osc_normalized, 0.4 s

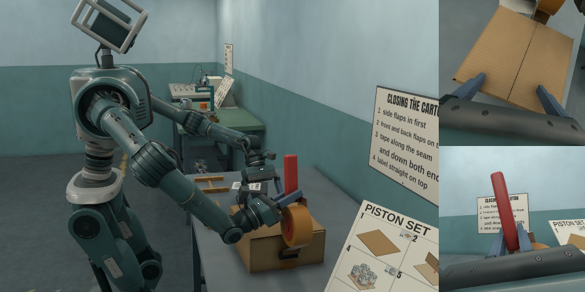R 562 -383 248, 91 16 39, 10 -98 17, 22. L 535 -173 129, 16 -56 -81, -96 -30 1, 109. Base. Camera 234 -1320 667, 12 95 -28, 99 -13 -1

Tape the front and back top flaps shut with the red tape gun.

[0.000, 0.034, 0.000, 0.000, 0.000, 0.000, 1.00, 0.000, 0.000, 0.000, 0.000, 0.000, 0.000, -0.99, 0.000, 0.000, 0.000]
